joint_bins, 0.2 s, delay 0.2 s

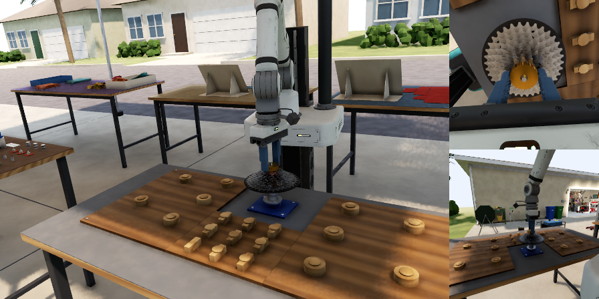R joints -11 29 120 0 31 -57, 501 89 130, 0 0 -100, 93 -36 0, 42. Torso joints 578. Base. Camera 1446 383 514, -86 -40 -32, -39 92 -9

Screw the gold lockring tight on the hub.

128 128 128 128 128 207 72 128 128 128 128
